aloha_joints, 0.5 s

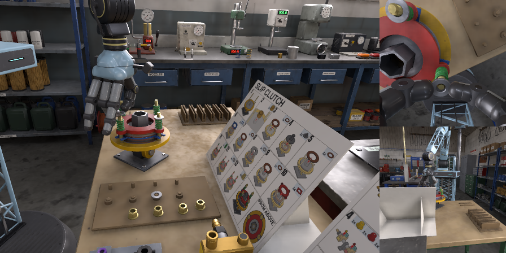R joints -29 33 -29 120 29 35 74, 614 52 1024, -1 1 -100, -8 -100 -1, 18, tips 0 -24 158, 30 102 174, 0 17 161, -30 95 176. Torso joints 623. Base. Camera 991 -570 1308, -24 88 -41, 96 28 4
[-0.511, 0.578, -0.514, 2.087, 0.508, 0.605, 1.285, 0.12, 0.000, -0.024, 0.158, 0.030, 0.102, 0.174, 0.000, 0.017, 0.161, -0.030, 0.095, 0.176, 0.623, 0.000, 0.000, 0.000]

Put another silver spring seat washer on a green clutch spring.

[-0.490, 0.604, -0.489, 2.090, 0.532, 0.573, 1.264, 0.02, 0.000, -0.019, 0.156, 0.030, 0.108, 0.169, 0.000, 0.011, 0.158, -0.030, 0.095, 0.176, 0.623, 0.000, 0.000, 0.000]
